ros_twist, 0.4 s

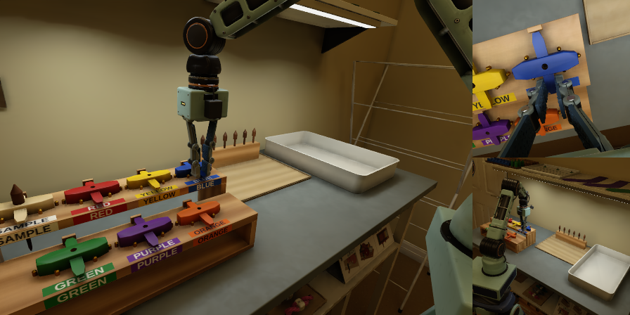R 575 48 161, 0 0 -100, -35 -94 0, 15. Base. Camera 224 499 409, 46 -81 -36, -85 -52 7

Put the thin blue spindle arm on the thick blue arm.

twist: {linear: {x: 0.001, y: -0.001, z: 0.001}, angular: {x: 0.00, y: 0.00, z: 0.00}}
gripper: {position: 0.026}
cmd_vel: {linear: {x: 0.000, y: 0.000}, angular: {z: 0.000}}
